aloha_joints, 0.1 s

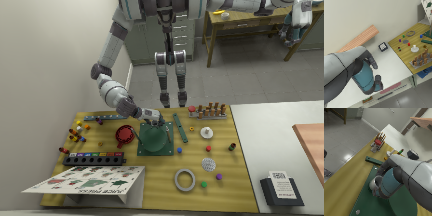R joints 45 37 -45 98 80 -77 -50, 597 -106 68, -1 0 -100, 0 100 0, 40, tips 21 26 153, 30 86 154, 6 86 154. L joints -29 66 70 126 82 -91 14, 383 571 421, 0 0 -100, -100 0 0, 12, tips 24 -35 133, 26 -81 135, 9 -54 93. Torso joints 569. Base. Camera 1045 54 899, -55 -12 -82, -2 99 -13
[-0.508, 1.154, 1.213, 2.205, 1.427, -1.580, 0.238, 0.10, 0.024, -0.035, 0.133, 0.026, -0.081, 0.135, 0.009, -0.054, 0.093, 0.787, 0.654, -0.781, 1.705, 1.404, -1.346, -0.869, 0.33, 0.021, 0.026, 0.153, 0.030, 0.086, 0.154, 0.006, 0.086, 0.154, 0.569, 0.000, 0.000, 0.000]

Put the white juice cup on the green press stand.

[-0.508, 1.153, 1.215, 2.206, 1.427, -1.581, 0.238, 0.10, 0.024, -0.036, 0.133, 0.026, -0.081, 0.135, 0.009, -0.055, 0.093, 0.790, 0.649, -0.787, 1.696, 1.396, -1.350, -0.869, 0.21, 0.021, 0.039, 0.151, 0.030, 0.079, 0.153, 0.006, 0.081, 0.153, 0.569, 0.000, 0.000, 0.000]
